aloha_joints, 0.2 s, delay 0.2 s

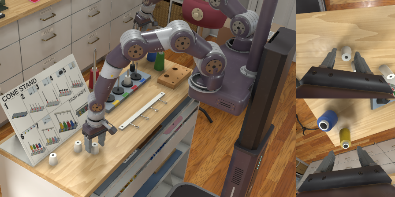R joints 10 62 18 48 0 37 0, 649 -295 134, 26 -5 -96, 18 98 0, 70. L joints 41 54 36 70 0 20 -56, 377 460 11, 1 0 -100, 26 96 1, 56. Torso joints 875. Base. Camera -371 1495 1188, 37 -72 -59, -85 -51 9
[0.710, 0.942, 0.624, 1.224, 0.004, 0.342, -0.982, 0.60, 0.178, 1.077, 0.309, 0.844, -0.006, 0.643, 0.008, 0.75, 0.875, 0.000, 0.000, 0.000]

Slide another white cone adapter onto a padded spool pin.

[0.710, 0.951, 0.623, 1.218, 0.004, 0.339, -0.981, 0.60, 0.178, 1.078, 0.309, 0.843, -0.006, 0.644, 0.009, 0.75, 0.875, 0.000, 0.000, 0.000]
